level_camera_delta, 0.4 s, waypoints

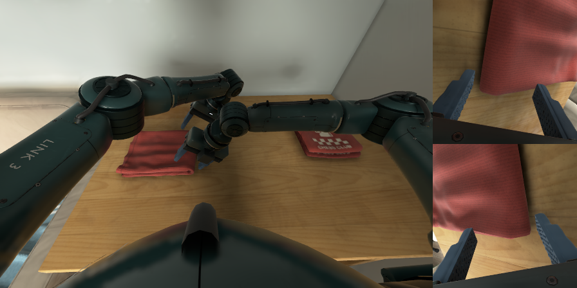R -80 391 295, -57 82 8, 82 57 3, 70. L -81 388 433, -57 82 -3, -82 -58 -2, 69. Base. Head -4 47. Camera 439, 0 73 68, 100 0 0

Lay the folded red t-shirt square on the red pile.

R498514501500500500500 L494516500500500500500
